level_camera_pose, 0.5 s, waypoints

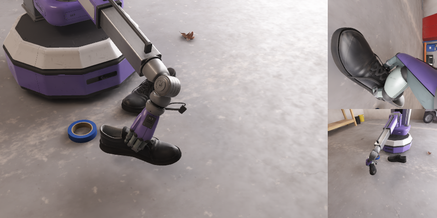R -86 980 1086, -39 84 37, -29 27 -92, 49, tips 15 15 122, 21 80 123, 4 78 122, -12 76 119, -28 76 107. Camera 1109, 0 61 79, 100 0 0
R478745521461584537471527408049t500500500i500500500m500500500r500500500l500500500

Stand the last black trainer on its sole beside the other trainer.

R486745536477584549439527425033t500511498i500488499m500497500r500498500l500497500
